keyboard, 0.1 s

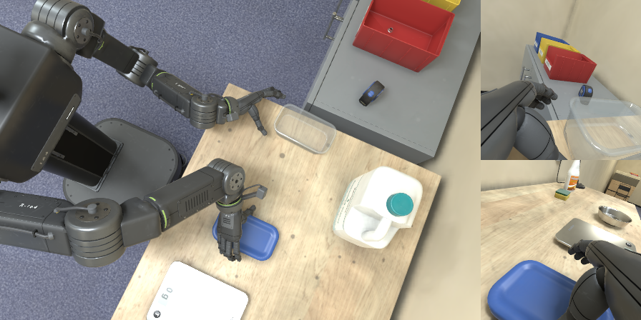R 21 990 9, 39 91 -16, -31 -3 -95, 81, tips 13 -27 93, 18 105 94, 3 106 94, -11 106 92, -25 101 74. L 98 1000 327, 78 50 -38, -44 0 -90, 81, tips 13 18 99, 17 -96 100, 3 -99 100, -11 -98 98, -23 -94 81. Camera 1042, 1 98 20, 100 -1 0

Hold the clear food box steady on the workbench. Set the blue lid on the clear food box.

R> d1 f8 s1 index 0 1 -1 middle 0 2 -1 L> d7 f2 s4 thumb 0 -5 2 index 0 2 1 middle 0 2 0
